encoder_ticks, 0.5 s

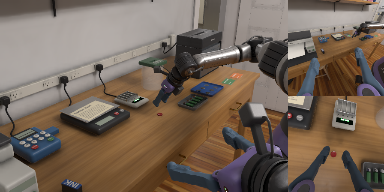R joints 110 115 -121 125 -134 71 69, 324 -600 827, 34 -41 -85, -77 -64 0, 36. L joints 30 24 0 132 -94 85 2, 406 121 1063, 29 -91 -29, -89 -36 26, 100. Torso joints 153. Camera 563 507 1341, -14 -91 -40, -99 15 1
3305,3356,673,3467,526,2861,2834,36,2395,2317,2045,3548,980,3017,2073,100,153

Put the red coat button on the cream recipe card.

3278,3327,611,3436,479,2792,2890,36,2394,2317,2045,3548,980,3017,2072,100,153
